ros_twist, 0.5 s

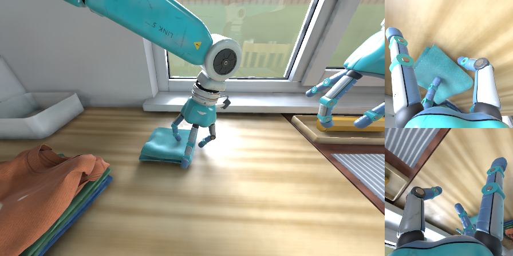R 361 -257 147, 0 1 -100, 3 100 1, 39, tips 0 -26 123, 90 0 114, 0 26 123, -96 0 108. L 456 6 24, 3 24 -97, -15 -96 -25, 49, tips 0 31 123, 93 0 111, 0 -31 123, -95 0 110. Base. Head 0 35. Camera 165 0 270, 82 0 -58, 0 -100 0

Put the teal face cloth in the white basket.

right_twist: {linear: {x: 0.000, y: 0.000, z: 0.000}, angular: {x: 0.00, y: 0.00, z: 0.00}}
right_gripper: {position: 0.039}
right_thumb: {thumb_x: 0.000, thumb_y: 0.000, thumb_z: 0.000}
right_index: {index_x: 0.000, index_y: 0.000, index_z: 0.000}
right_middle: {middle_x: 0.000, middle_y: 0.000, middle_z: 0.000}
right_ring: {ring_x: 0.000, ring_y: 0.000, ring_z: 0.000}
left_twist: {linear: {x: 0.001, y: -0.002, z: -0.009}, angular: {x: 0.00, y: 0.00, z: 0.00}}
left_gripper: {position: 0.049}
left_thumb: {thumb_x: 0.000, thumb_y: 0.000, thumb_z: 0.000}
left_index: {index_x: 0.000, index_y: 0.000, index_z: 0.000}
left_middle: {middle_x: 0.000, middle_y: 0.000, middle_z: 0.000}
left_ring: {ring_x: 0.000, ring_y: 0.000, ring_z: 0.000}
cmd_vel: {linear: {x: 0.000, y: 0.000}, angular: {z: 0.000}}
head: {pan: 0.00, tilt: 0.00}
